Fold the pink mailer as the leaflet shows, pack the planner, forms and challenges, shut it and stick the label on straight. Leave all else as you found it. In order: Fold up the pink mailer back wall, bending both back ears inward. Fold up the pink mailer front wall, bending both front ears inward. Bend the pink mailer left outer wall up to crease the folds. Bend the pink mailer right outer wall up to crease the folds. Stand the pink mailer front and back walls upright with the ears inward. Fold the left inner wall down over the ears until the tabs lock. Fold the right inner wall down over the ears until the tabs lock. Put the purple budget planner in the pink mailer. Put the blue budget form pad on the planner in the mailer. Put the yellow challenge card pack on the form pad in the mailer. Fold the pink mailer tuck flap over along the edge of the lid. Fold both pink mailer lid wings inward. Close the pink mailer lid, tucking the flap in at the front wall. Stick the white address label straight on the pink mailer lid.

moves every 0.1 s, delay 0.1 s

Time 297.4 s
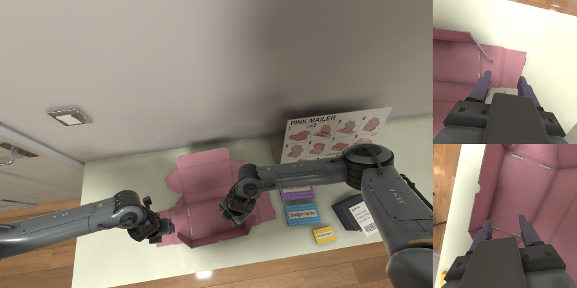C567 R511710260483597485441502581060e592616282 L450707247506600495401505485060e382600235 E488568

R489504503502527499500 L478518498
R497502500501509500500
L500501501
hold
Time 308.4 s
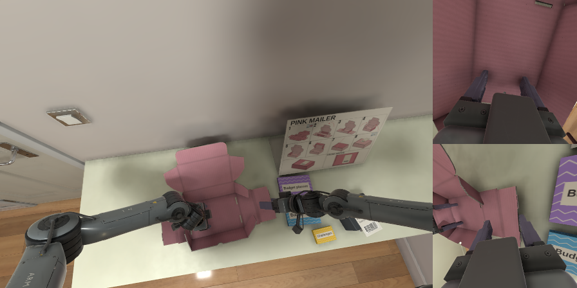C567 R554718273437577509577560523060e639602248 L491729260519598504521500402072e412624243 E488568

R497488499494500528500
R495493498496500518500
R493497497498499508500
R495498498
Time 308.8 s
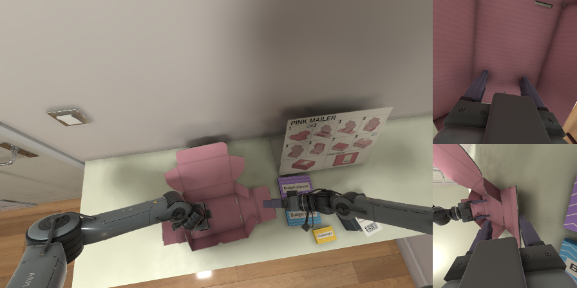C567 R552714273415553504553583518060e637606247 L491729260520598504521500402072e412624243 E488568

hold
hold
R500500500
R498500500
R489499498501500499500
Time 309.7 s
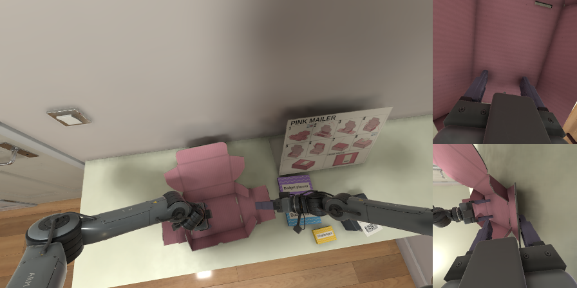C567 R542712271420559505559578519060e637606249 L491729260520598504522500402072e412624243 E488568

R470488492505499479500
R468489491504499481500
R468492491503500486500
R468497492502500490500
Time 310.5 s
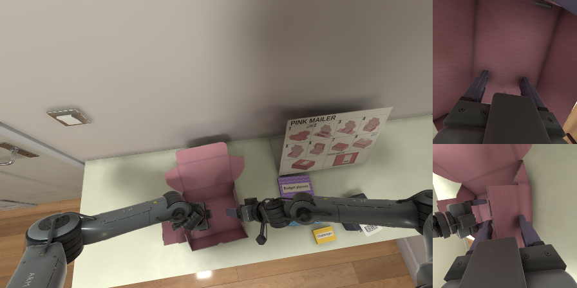C567 R516707265448585511584548525060e623618256 L491729260520598504522500402072e412624243 E488568

hold
hold
hold
R519494503499500501512e515484501
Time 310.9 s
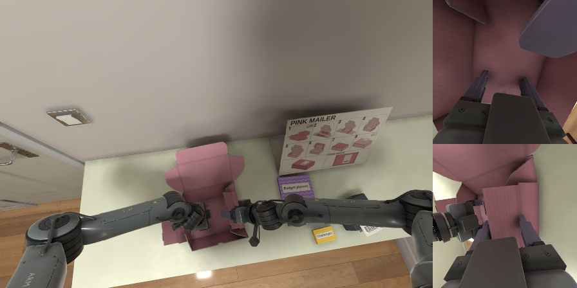C567 R514708265449585511584548525060e622619256 L491729260520598504522500402072e412624243 E488568

R540487507e530468497
R551486510e534462492
R548487510
R541479509501500498500
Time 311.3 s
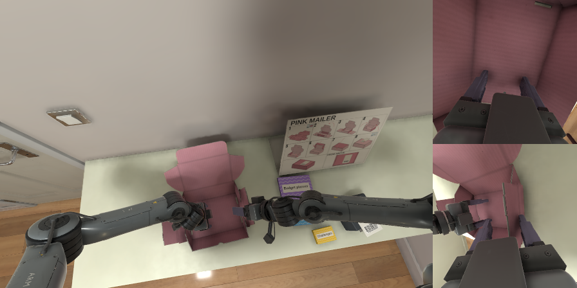C567 R531703268448585511584548525063e635604253 L491729261520598504521500402072e412624243 E488568

R530471506502499495512 L500503498500500500468
R510471504503493492500 L500483498
R494477503504484490500 L500460498
R486490507506472490500 L498452497501500500500e484484505
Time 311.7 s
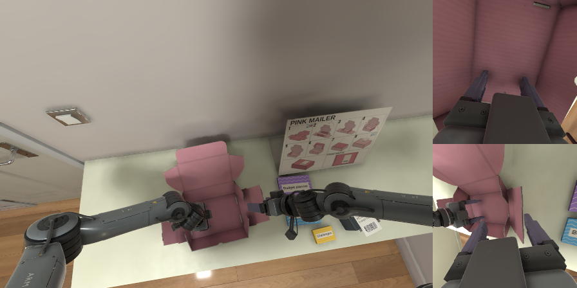C567 R540691270455589510585540533082e639596255 L492723260520598504521500402069e408621244 E488568

R487504511507460490500 L501459489502500500500e488487504
R490510512508455489500 L505475472506500501500e493499495
R490510512508455489500 L507490459510500503500e497510487
R491510511507455490500 L510498450512500503500e502514485
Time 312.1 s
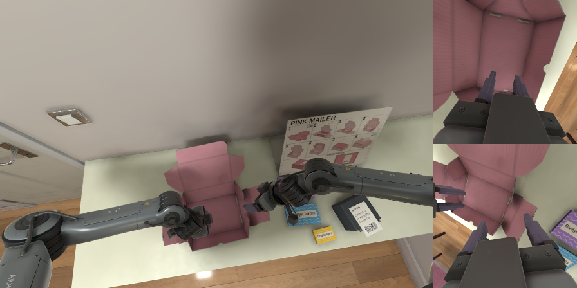C567 R535692275467594497555521581082e626602269 L493708252519598511521507403040e405621242 E488568

R491510513507456490500e459507536 L511501452512500502490e507510492
R491510515507456489500 L508509464510500502500
R491509514507459490500 L502516480507500502500
R495505509505474494500 L500512494504500501500
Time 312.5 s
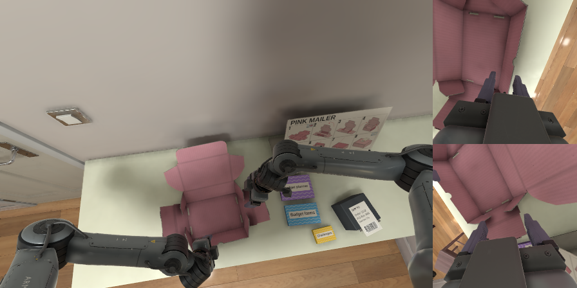C567 R532696280484598492501509600082e612604280 L496710234516595526521522405040e408623241 E488568

L500505499
hold
R499500500
R499500500
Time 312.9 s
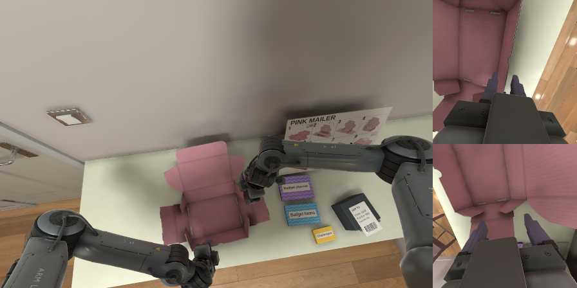C567 R530697282491599493478505597082e606605284 L496713233515594529521526406030e412623245 E488568

hold
hold
R498507500 L499508504500500500470
R495513500 L498515508
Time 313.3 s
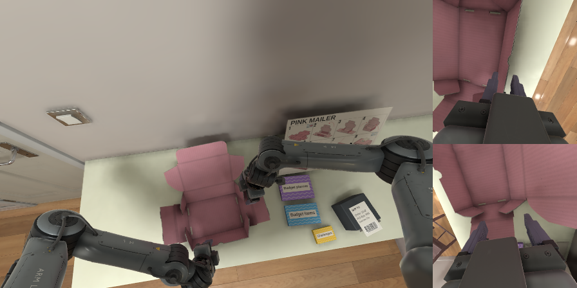C567 R530699282491599493479505598082e605606284 L496715233515595529521526406030e412622245 E488568

R494515500 L497510511
R494515500 L497503510
R494515501 L498500508
R495515500500499500500 L499499506499500499500
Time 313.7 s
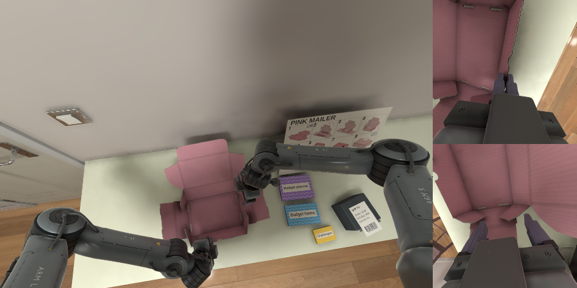C567 R527705283491599493479505598082e602609283 L495717238515594530521526406004e412622246 E488568

R497513500 L500501504492500498500
R498512499 L499503505485500497500
R499512499 L497504506483500496500
R500511498 L497504506483500496500
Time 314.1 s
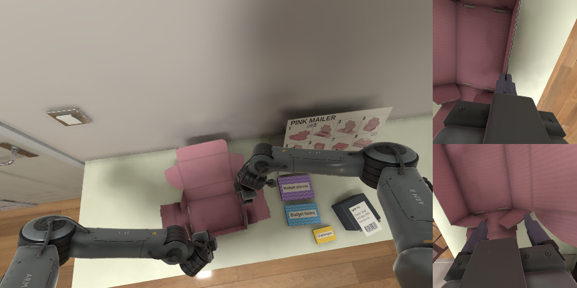C567 R526711282491599493478505597082e600612282 L495715241519597514521510403002e407622241 E488568

R501506493 L497505503489500498500
R501501487
R502500480
R502501477e503502497
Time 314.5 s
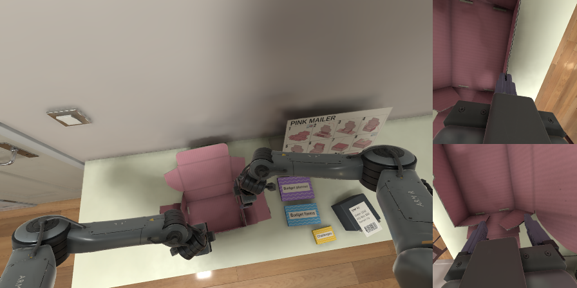C567 R526712279491599494478504598082e600613282 L494715242521598505522501402002e407622242 E488568

R501503478e502502497 L499505497499500500500
R501504479e502504496
R501504481
R501505485
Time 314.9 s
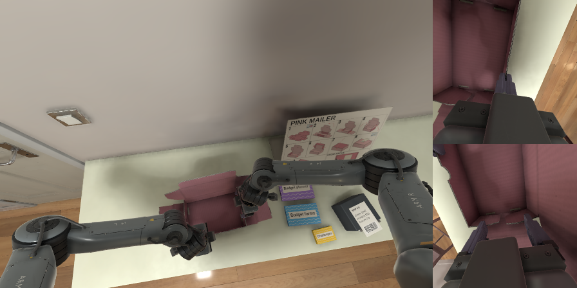C567 R527713270491599494478504597082e602614279 L494715242521598505522500402002e407622242 E488568

R501506492502500501500
R501507496505500502500
R501506497504500501500
hold
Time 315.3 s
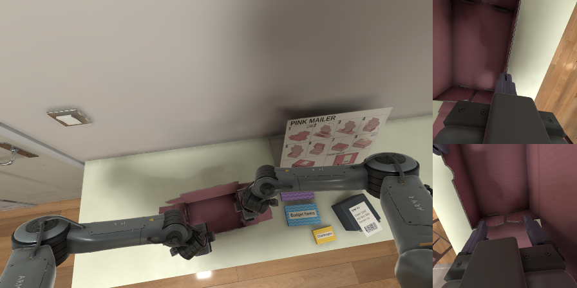C567 R527714269489599499478499598082e604615278 L494715242521598504522500402002e406622242 E488568

hold
L500500499500500500500
hold
hold
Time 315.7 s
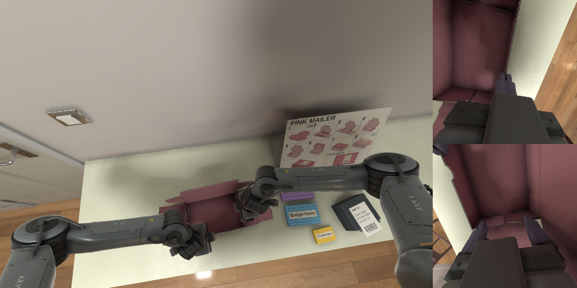C567 R527713268490599498478499598082e604615278 L494715242521598504522500402002e406622242 E488568

hold
L500500499500500500540
L500500499500500500540
L500500499500500500540
L500500499500500500540
L500500499500500500530
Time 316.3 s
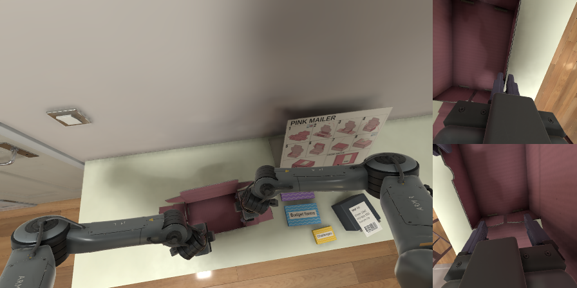C567 R527714268489599498478499598082e604615278 L494715242521598505522500402025e406622242 E488568

hold
hold
hold
L500499499
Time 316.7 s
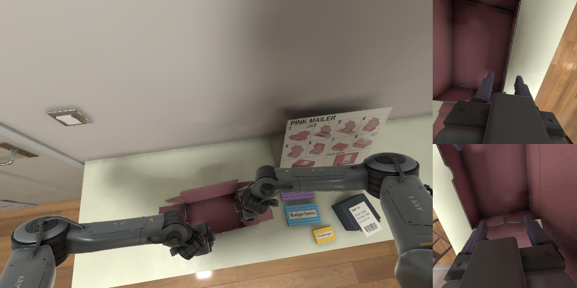C567 R527714268489599498478499598082e604615278 L494715242521598505522500402048e406622242 E488568

L495487498500495500500
L488471498500488498500
L476466498500475496500
L464470499499462493500e451481463
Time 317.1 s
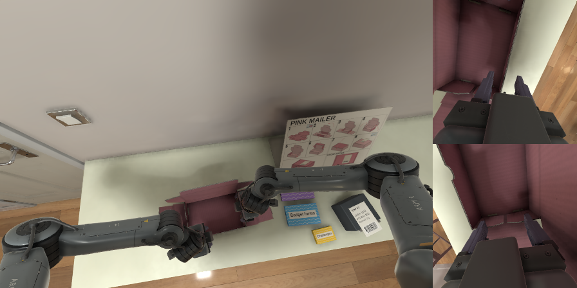C567 R527714268489599499478499598082e604615278 L492709242522597507530500405048e402620240 E488568

L457477502498457491500e448475453
L455482507498459491500e453472449
L454489512497463490500e461470452
L452496518496467489500e469469459
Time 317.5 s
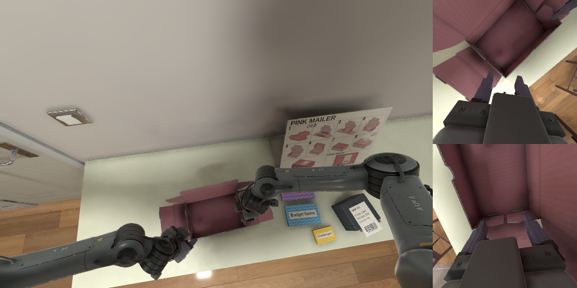C567 R527714268489599499478499598082e604615278 L472697244526595520582489444048e377607216 E488568

L452499520496470489500e476470465
L453500521496471489500
L452500521496471489500
L453500521497472490500
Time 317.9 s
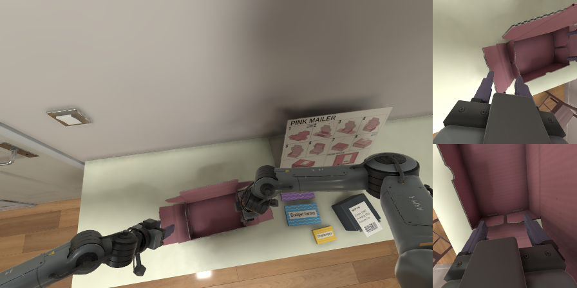C567 R527713268489599499478499598082e604615278 L453696252530592526595474483048e370597205 E488568

L468500514498481493500
hold
L499501500500499500500
hold
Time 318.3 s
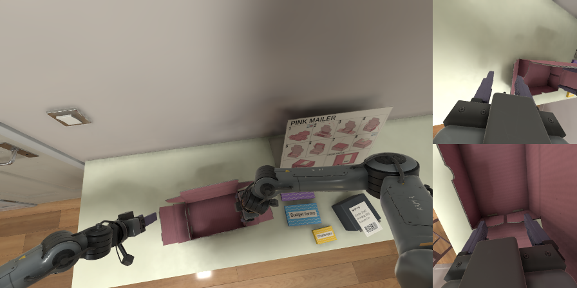C567 R527713268489599499478499598082e604615278 L440696258532589532592463511048e367591198 E488568

hold
hold
L501500498
hold
hold
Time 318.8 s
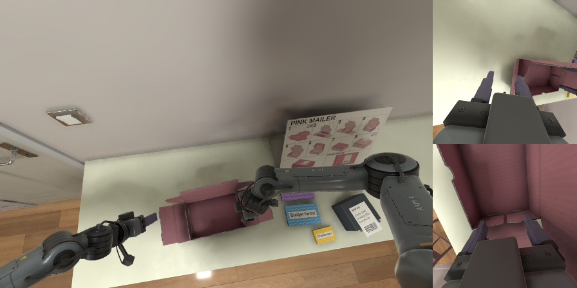C567 R527713268489599499478499598082e604615278 L440696258531589532593464511048e367591198 E488568

hold
L491520499
L486537499
L501525501
L520504505
